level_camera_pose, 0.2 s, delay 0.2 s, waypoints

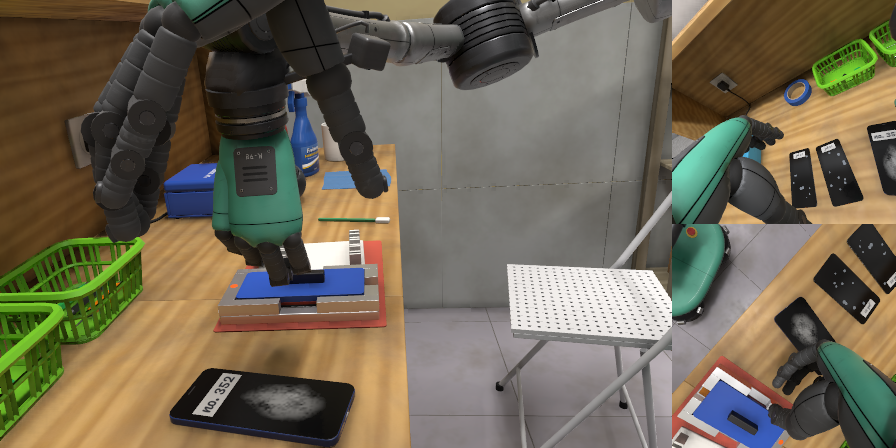R -57 197 489, 3 74 68, -2 68 -74, 17, tips 15 30 124, 24 63 125, 6 63 125, -10 40 66, -22 39 59. L -45 70 257, 0 100 0, 98 0 18, 96, tips 15 12 123, 21 -106 124, 4 -106 125, -13 -107 122, -28 -104 102. Base. Camera 312, -2 34 94, 100 7 0
R486549372503574568498568426017t500500500i500500500m500500500r500500500l500500500 L489518314500600500598500518096t500500500i500500500m500500500r500500500l500500500 B500500500

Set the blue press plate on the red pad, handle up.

done
